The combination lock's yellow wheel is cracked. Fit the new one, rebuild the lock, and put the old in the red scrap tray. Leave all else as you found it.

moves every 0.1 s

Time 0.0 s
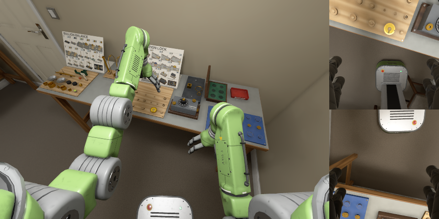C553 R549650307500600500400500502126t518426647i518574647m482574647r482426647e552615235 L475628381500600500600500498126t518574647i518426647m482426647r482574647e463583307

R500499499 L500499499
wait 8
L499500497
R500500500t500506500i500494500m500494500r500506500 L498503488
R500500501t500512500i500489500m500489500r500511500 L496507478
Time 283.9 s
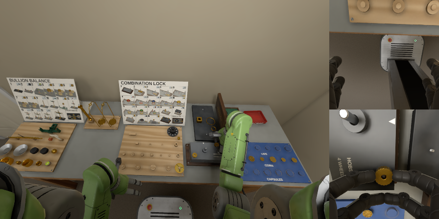C553 R579684324500600500513500599020t519482630i518518631m482506630r482494630e556639253 L456671270500600500600500498126t518574647i518426647m482426647r482574647e448634198

R498500491500557500500
R496500492499558500500
R495500493499554500500
R496499496500533500500
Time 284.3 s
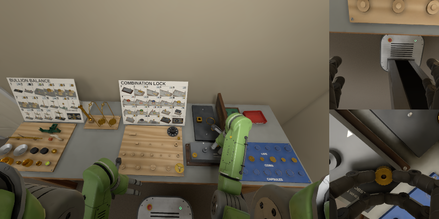C553 R577684321500600500579500561020t519482630i518518631m482506630r482494630e555643251 L456671270500600500600500498126t518574647i518426647m482426647r482574647e448634198

R499499498500512500500
R500500499
Ri501490496m500493496r500507496
R500500499500501500500
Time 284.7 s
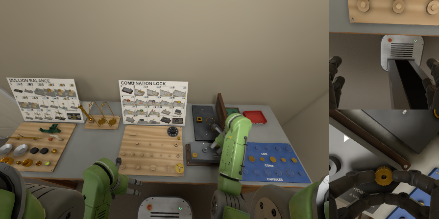C553 R577684321500600500582500557020t519482630i518518631m482506630r482494630e555643251 L456671270500600500600500498126t518574647i518426647m482426647r482574647e448634198

R499500498500509500500
R499500498500515500500i501490496
R499500498500511500500i501490495
Ri501490496
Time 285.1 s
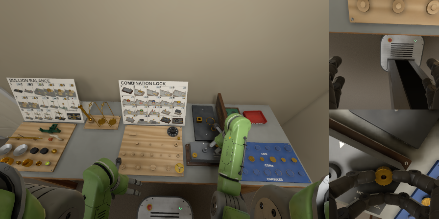C553 R576684321500600500590500544020t519482630i518518631m482506630r482494630e555643251 L456671270500600500600500498126t518574647i518426647m482426647r482574647e448634198

R500500499500501500500i501490496
Ri502490495
Rt500505498i501493497m500494497r500506497
R500499499t500502499i500497499m500498499r500502499
R500498499t500499500i500501500m500501500r500499500
Rt500499500i500501500
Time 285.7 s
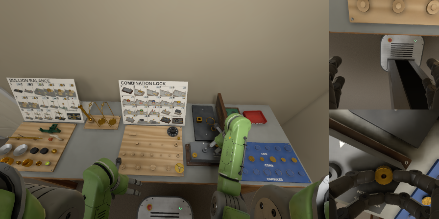C553 R576684321500600499590500544022t519481631i518519631m482507630r482493630e555643250 L456671270500600500600500498126t518574647i518426647m482426647r482574647e448634198

Rt500498500i500501500m500502500r500498500
R500499500t500498500i500502500m500502500r500498500
Rt500495500i500505500m500507500r500493500
Rt500493500i500508499m500515500r500485500
Rt500496499i500505499
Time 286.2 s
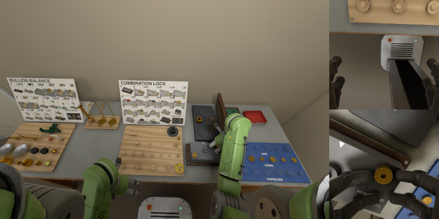C553 R576684321500600500590500544035t519474631i518525631m482517630r482483630e555643251 L456671270500600500600500498126t518574647i518426647m482426647r482574647e448634198

Rt499500500i500501500
Ri500498500m500504500r500496500
hold
R500497499t500501500
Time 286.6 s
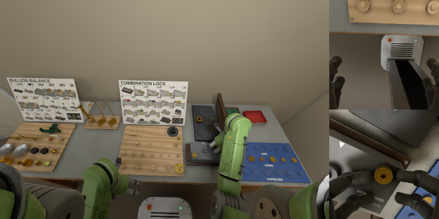C553 R576684321500600500590500544033t518476631i518525631m482523630r482477630e554643251 L456671270500600500600500498126t518574647i518426647m482426647r482574647e448634198

R500491500
R496483502500495500500
R488476506500485500500
R478476512500474500500
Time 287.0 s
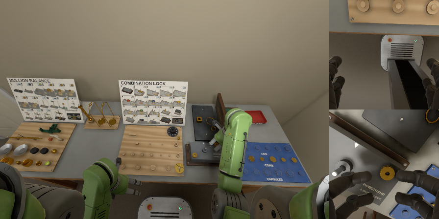C553 R573676323500600500582500557033t518476631i518524631m482523630r482476630e555640252 L456671270500600500600500498126t518574647i518426647m482426647r482574647e447634198

R467484518500464500500e497484511
R460494522500458500500e495484513 Le500499499
R457501524500457501500
R457506524500457501500
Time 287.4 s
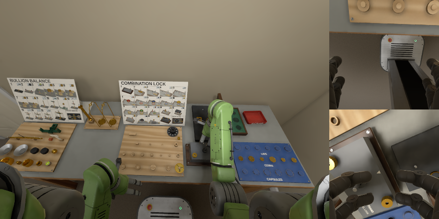C553 R556674332501600499534501594033t518476631i518524631m482524630r482476630e553634258 L456672270500600500600500498126t518574647i518426647m482426647r482574647e448634198

R458511524501456501500
R459514524501456501500
R459515524501457501500
R459516523501456501500
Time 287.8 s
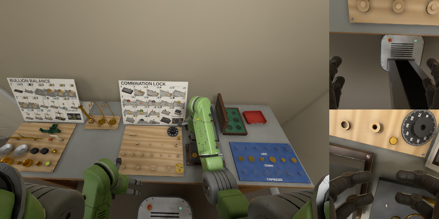C553 R538680342501600499469501595033t518476631i518524631m482524630r482476630e548634267 L456672270500600500600500498126t518574647i518426647m482426647r482574647e448634198

R459516523501456501500
R460515523501457501500
R462515522501457501500
R467513518501460501500
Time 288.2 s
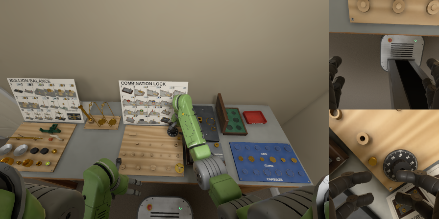C553 R521687352501600499418501557033t518476631i518524631m482524630r482476630e542632278 L456672270500600500600500498126t518574647i518426647m482426647r482574647e448634198

R475509514501466501500
R485505509501477501500
R494502503501489501500
hold
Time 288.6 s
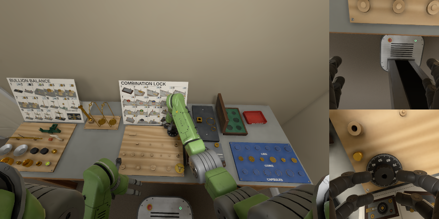C553 R515689355501600499405501532033t518476631i518524631m482524630r482476630e539630282 L456672270500600500600500498126t518574647i518426647m482426647r482574647e448634198

hold
hold
hold
R500502500
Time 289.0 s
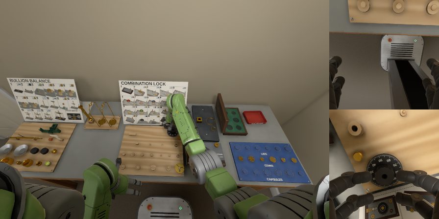C553 R515689355500600500405500532033t518476631i518524631m482524630r482476630e539630282 L456672270500600500600500498126t518574647i518426647m482426647r482574647e448634198

R500507499
R500514499
R500520499
R500520499
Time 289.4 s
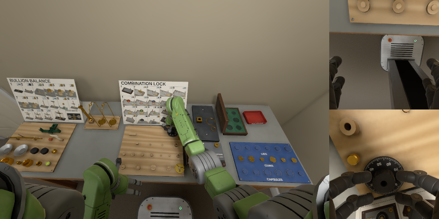C553 R515697355500600499405501532033t518476631i518524631m482524630r482476630e539631282 L456672270500600500600500498126t518574647i518426647m482426647r482574647e448634198

R501515499t500503500i500497500m500498500r500502500
R501508499t500505500i500491500m500492500r500508500
R501503499i500495500m500496500r500504500
R500500499t500503500i500495500m500495500r500505500
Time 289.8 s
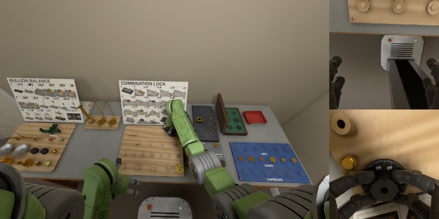C553 R515700355500600500405500532022t518481631i518518631m482519630r482481630e539632282 L456672270500600500600500498126t518574647i518426647m482426647r482574647e448634198

Rt500502500i500496500m500495500r500505500
Rt500502500i500496500
Rt500503500i500499500r500500501
Rt500500499i500497498r500502499
Rt500502498i500494497m500495497r500506497
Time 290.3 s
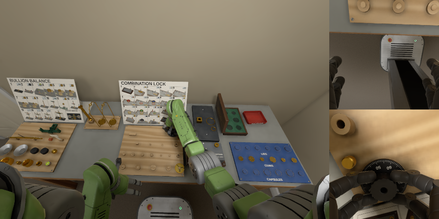C553 R515700355500600500405500532019t518482631i518516631m482515631r482484631e539632282 L456672270500600500600500498126t518574647i518426647m482426647r482574647e448634198

Rt500503498i500493497
R500497499i500494497
R501494498
R505485495
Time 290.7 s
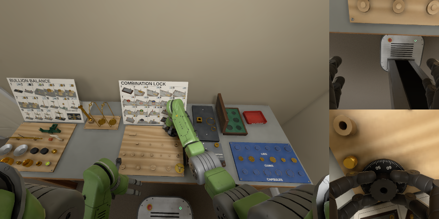C553 R515698355500600500405500532018t518482631i518516631m482515630r482484631e539632282 L456672270500600500600500498126t518574647i518426647m482426647r482574647e448634198

R510476491
R519473482i500493497r500507497
R527472475t500504498m500494497r500508496
R530473471i500492496m500493497
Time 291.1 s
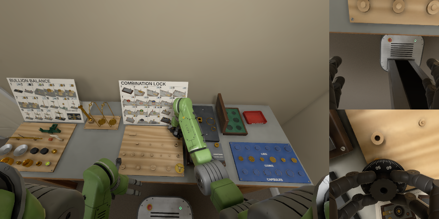C553 R524687347500600501405499532018t518482631i518516631m482515630r482484631e543633274 L456672270500600500600500498126t518574647i518426647m482426647r482574647e448634198

R531473470t500505497r500509495
R532475470
R533477470
R533479469
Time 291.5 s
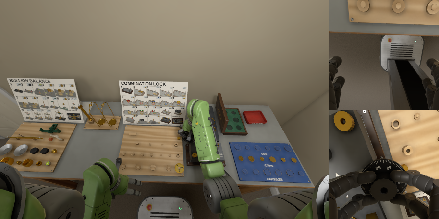C553 R538676334499600501405499532018t518482630i518516631m482515630r482484630e548633262 L456672270500600500600500498126t518574647i518426647m482426647r482574647e448634198

R534481469
R534483468
R534487468
R529496473e503493474
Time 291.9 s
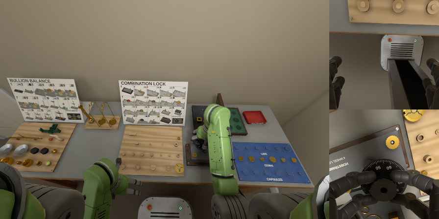C553 R551670323499600501405499532018t518482630i518516631m482515630r482484630e552630249 L456672270500600500600500498126t518574647i518426647m482426647r482574647e448634198

R522505479e501498480
R512509489e500502489
R504508497e500503496
Re500502499
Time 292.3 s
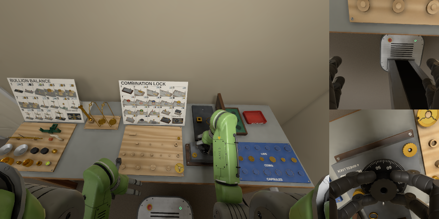C553 R557673317500600500405500532018t518482630i518516631m482515630r482484630e552630243 L456672270500600500600500498126t518574647i518426647m482426647r482574647e448634198

hold
hold
hold
R499501499
R499503500
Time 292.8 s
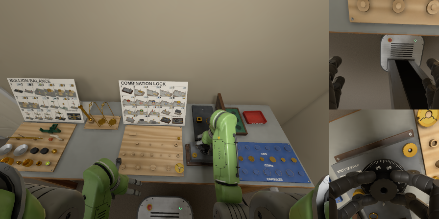C553 R556673317500600500405500532018t518482630i518516631m482515630r482484630e552630243 L456672270500600500600500498126t518574647i518426647m482426647r482574647e448634198

R499505500
R500506500
R500504500
R500501500
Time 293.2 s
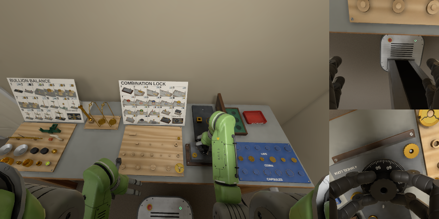C553 R556675317500600500405500532018t518482630i518516631m482515630r482484630e552631243 L456672270500600500600500498126t518574647i518426647m482426647r482574647e448634198

hold
hold
R500508499
R500515500
R500515500
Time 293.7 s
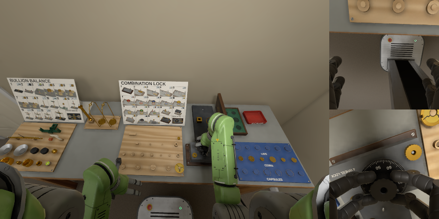C553 R556679317500600500405500532018t518482630i518516631m482515630r482484630e552633243 L456672270500600500600500498126t518574647i518426647m482426647r482574647e448634198

R500511500
R500506499
hold
hold
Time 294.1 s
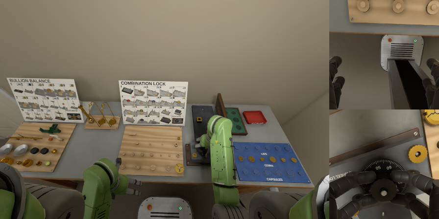C553 R556682317500600500405500532018t518482630i518516631m482515630r482484630e552634242 L456672270500600500600500498126t518574647i518426647m482426647r482574647e448634198

R500500500t500503498i500493496m500494497r500507496
R500501500t500501499i500498499m500498499r500502499
Rt500499500i500501500m500501500r500499500
Rt500499500i500502500m500502500
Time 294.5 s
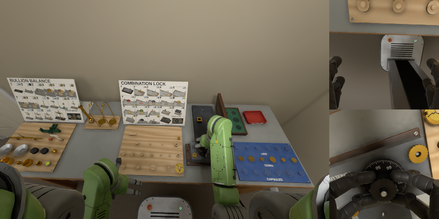C553 R556682317500600500405500532020t518481630i518517631m482516630r482483631e552634242 L456672270500600500600500498126t518574647i518426647m482426647r482574647e448634198

Rt500498500i500502500m500502500r500498500
Rt500497500i500503500m500503500r500497500
Rt500495500i500506500m500506500r500494500
Rt500497500i500505500
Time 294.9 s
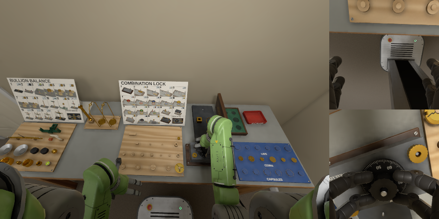C553 R556682317500600500405500532028t518477630i518521631m482520630r482479631e552634242 L456672270500600500600500498126t518574647i518426647m482426647r482574647e448634198

Rm500504500
R500496499
R500487499
R497480502t500503500i500498499m500499500r500501500
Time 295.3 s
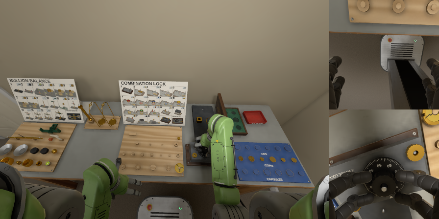C553 R556679317500600500405500532031t518477630i518523631m482523631r482477631e552633242 L456672270500600500600500498126t518574647i518426647m482426647r482574647e448634198

R490479508500498500500t500505499i500495498m500495498r500505498
R483484516500495500500t500501500i500499500m500499500r500501500
R475493525500493500500t500502500i500497499m500497499r500503499
R469503530500493500500t500503499i500495498m500495498r500505498
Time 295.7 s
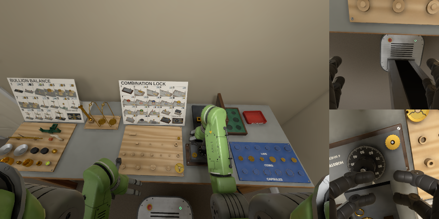C553 R548674326501600500403500525024t518480630i518520630m482520630r482480630e551631250 L456672270500600500600500498126t518574647i518426647m482426647r482574647e448634198

R467512531500493501500t500499501i500500501m500500501r500500501
R468518529500492501500t500498501
R469520528501492501500
R471521527501492501500i500501500
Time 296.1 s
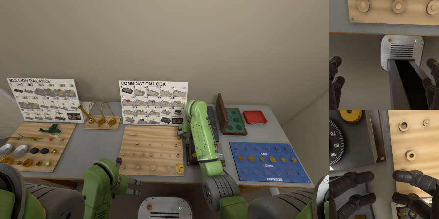C553 R534681338500600499401500513025t518479631i518520631m482520631r482480631e548633263 L456672270500600500600500498126t518574647i518426647m482426647r482574647e448634198

R473522525501492501500m500501500
R477521521502493501500
R483516516502495501500
R489510510501496500500
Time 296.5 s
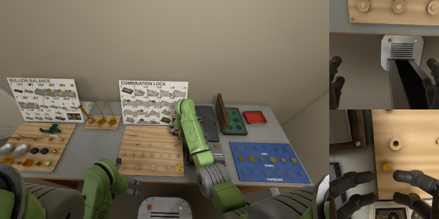C553 R525689346500600499400500504025t518479631i518520630m482520631r482480631e544633272 L456672270500600500600500498126t518574647i518426647m482426647r482574647e448634198

hold
R499501499
R500500499501500501500
hold
